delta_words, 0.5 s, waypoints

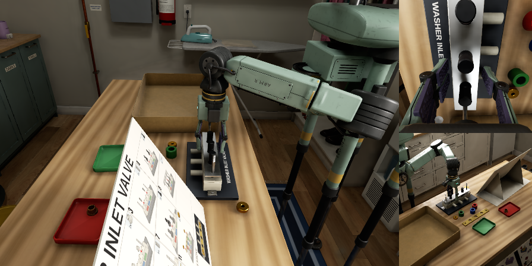R 49 429 641, 0 100 0, -100 0 -3, 53. Base. Camera 1383, 2 52 85, 100 -4 0

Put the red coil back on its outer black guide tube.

R up 27 tipaway 0
